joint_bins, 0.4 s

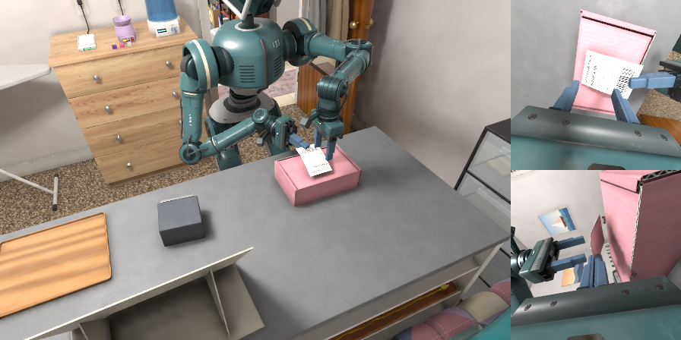R joints 18 20 -57 129 140 63 -32, 453 -19 123, 97 23 -6, -7 1 -100, 0. L joints 99 6 -91 64 98 -94 -38, 530 -5 157, 0 0 -100, -99 12 0, 60. Torso joints 365. Base. Camera 1166 -550 805, -67 33 -66, 46 89 -3

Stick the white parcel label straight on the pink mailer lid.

129 121 125 123 125 128 127 11 128 128 128 128 128 128 128 138 128 128 128 128
